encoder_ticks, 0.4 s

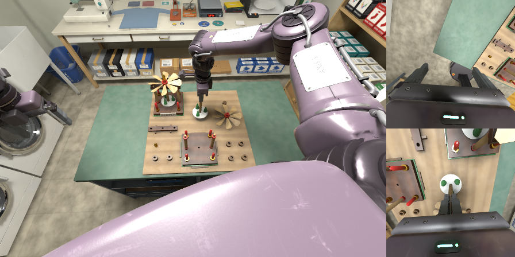R joints 97 31 -125 67 -62 17 59, 589 -271 154, 0 0 -100, 93 -36 0, 7. L joints 125 43 -131 90 -75 25 132, 532 293 323, 0 0 -100, 0 -100 0, 110. Torso joints 897. Base. Head -23 59. Camera 121 -27 733, 48 -21 -86, -39 -92 0
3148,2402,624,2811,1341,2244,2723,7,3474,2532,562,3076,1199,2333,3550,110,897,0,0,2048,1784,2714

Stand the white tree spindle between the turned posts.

3179,2413,634,2834,1312,2249,2724,0,3475,2533,562,3078,1198,2332,3551,110,897,0,0,2048,1786,2714
